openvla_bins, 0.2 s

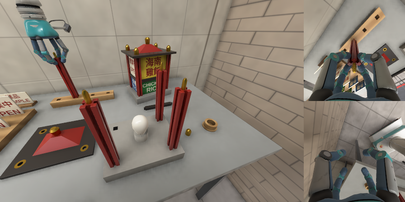R 484 83 187, 0 81 58, -100 -4 6, 55, tips 0 -34 123, 34 0 123, 0 34 123, -34 0 123. L -380 -163 405, 1 82 57, 96 -16 22, 27, tips 0 19 123, 20 0 123, 0 -21 123, -20 0 123. Base. Head 15 35. Camera 306, 0 -82 -57

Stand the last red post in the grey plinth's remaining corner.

128 128 128 128 128 128 111 128 128 128 128 128 128 128 128 128 128 128 128 128 128 128 128 128 128 37 128 126 128 126 128 128 128 130 128 130 128 128 128 128 128 128 128
